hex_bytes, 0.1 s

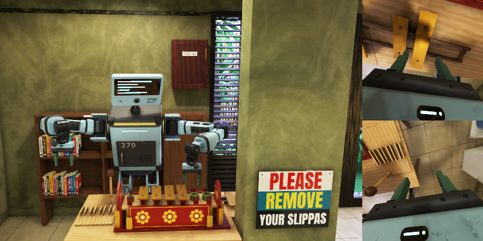R -641 525 1669, 0 100 0, -100 0 -6, 70. L 66 681 1789, 0 100 0, -100 -1 -3, 68. Base. Camera 1538, 0 17 99, 100 -1 0

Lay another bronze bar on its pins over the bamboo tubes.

8008008008008008005DB7F47F68BB800800800624800800800
